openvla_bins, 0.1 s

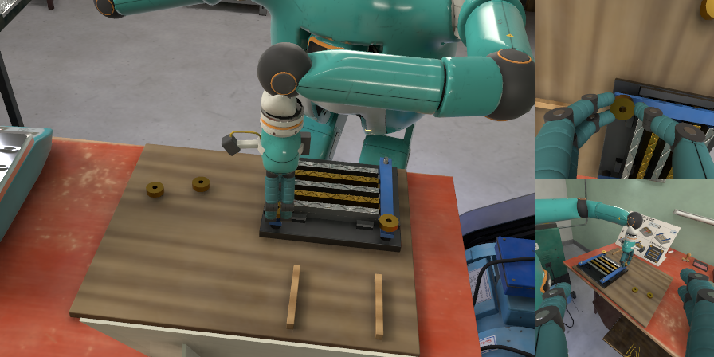R -140 -394 1124, 41 80 -45, -83 12 -55, 126, tips 0 -75 146, 12 74 147, -12 74 147. L 14 40 994, -3 77 63, -3 -63 77, 20, tips 0 19 145, 12 -20 146, -12 -18 146. Base. Camera 725, 3 -78 -63

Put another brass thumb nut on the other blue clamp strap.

128 128 128 128 128 128 255 128 128 128 128 128 128 128 128 128 128 128 128 127 162 155 11 128 128 128 128 128 128 128 128 128 128 128 128
